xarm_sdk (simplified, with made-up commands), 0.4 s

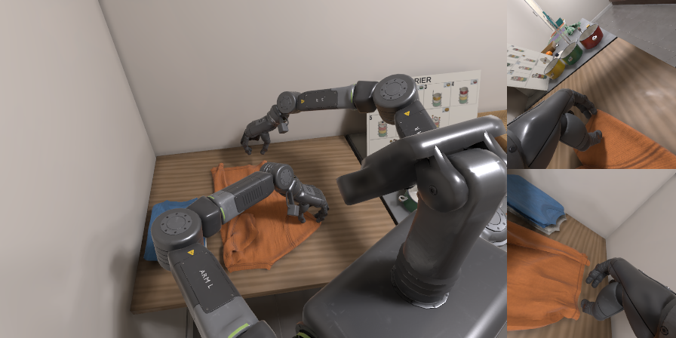R 662 -189 92, 4 4 -100, 68 73 6, 30, tips 15 24 124, 24 69 125, 6 69 125, -10 41 65, -21 39 59. L 362 -172 26, -1 -1 -100, 44 90 -1, 30, tips 15 -24 124, 24 -70 125, 6 -70 125, -10 -40 66, -22 -39 59. Base. Camera 13 264 764, 60 -40 -69, -59 -80 -4
right.set_servo_cartesian([661.7, -188.9, 91.7, 176.7, 0.0, 137.1])
right.set_gripper_position(268)
right.move_thumb(15.0, 24.0, 124.2)
right.move_index(23.7, 69.3, 125.1)
right.move_middle(6.3, 69.2, 125.3)
right.move_ring(-9.6, 40.6, 65.4)
right.move_little(-21.1, 39.3, 59.4)
left.set_servo_cartesian([362.1, -172.0, 26.3, -179.3, -0.3, 153.6])
left.set_gripper_position(269)
left.move_thumb(14.9, -24.1, 124.4)
left.move_index(23.7, -69.5, 125.5)
left.move_middle(6.2, -69.5, 125.1)
left.move_ring(-9.5, -40.1, 66.1)
left.move_little(-21.5, -39.2, 59.2)
base.move(0.0, 0.0, 0.0)

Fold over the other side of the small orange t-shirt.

right.set_servo_cartesian([661.7, -188.9, 91.6, 176.7, 0.0, 137.1])
right.set_gripper_position(266)
right.move_thumb(14.9, 23.9, 124.3)
right.move_index(24.1, 69.7, 125.1)
right.move_middle(6.2, 69.6, 125.2)
right.move_ring(-9.6, 40.6, 65.5)
right.move_little(-20.5, 39.4, 59.4)
left.set_servo_cartesian([362.7, -172.1, 21.4, -179.3, -0.2, 153.7])
left.set_gripper_position(270)
left.move_thumb(14.6, -24.6, 124.4)
left.move_index(23.3, -70.2, 125.6)
left.move_middle(6.2, -69.7, 125.1)
left.move_ring(-9.5, -40.2, 66.2)
left.move_little(-21.3, -39.3, 59.0)
